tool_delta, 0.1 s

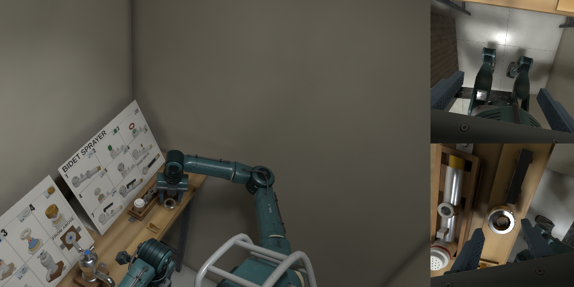R 3 1216 896, 0 100 0, 100 0 4, 56. L -21 1035 449, 0 100 0, 56 0 83, 110. Base. Camera 2116, 10 71 70, 99 -14 0

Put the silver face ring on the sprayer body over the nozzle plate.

R502499521 L500500500 B500500500
